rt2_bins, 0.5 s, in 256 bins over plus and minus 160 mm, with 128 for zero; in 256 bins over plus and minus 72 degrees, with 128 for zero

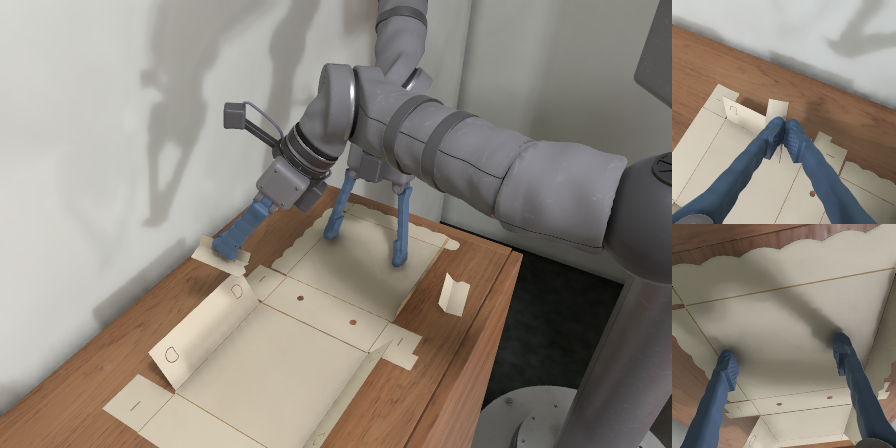R 529 -106 818, 23 25 -94, -73 68 0, 110. L 737 -13 934, 62 -9 -78, -39 -90 -21, 0. Camera 712 566 1426, -15 -76 -63, -98 20 0

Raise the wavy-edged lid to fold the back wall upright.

0 74 146 158 135 121 129 126 73 177 118 132 135 159 255
